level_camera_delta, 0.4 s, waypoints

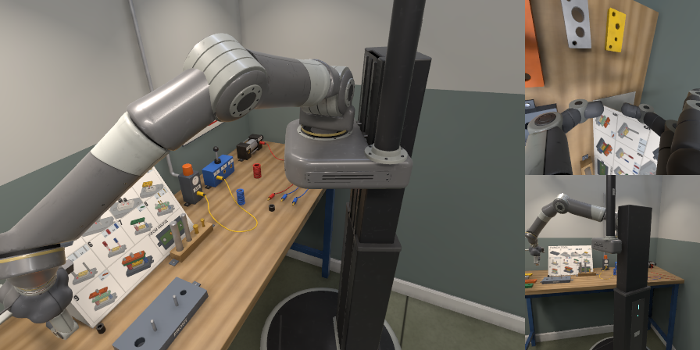R -494 547 404, -44 87 23, -78 -49 39, 27, tips 0 -26 158, 30 123 159, 0 24 160, -30 125 157. Base. Camera 693, -3 50 87, 100 6 0

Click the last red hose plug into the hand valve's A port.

R494518510500500501499t500499500i500502498m500500500r500499500
